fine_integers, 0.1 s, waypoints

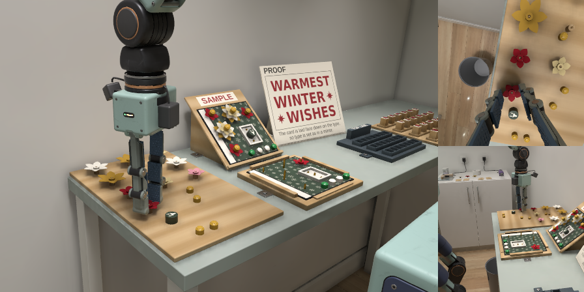R 532 50 42, 0 0 -100, 39 -92 0, 33. Base. Camera 1 422 363, 66 -67 -34, -70 -71 4
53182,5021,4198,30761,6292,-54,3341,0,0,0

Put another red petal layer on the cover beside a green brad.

53067,4626,5898,30777,6245,-35,2780,10,6,-1
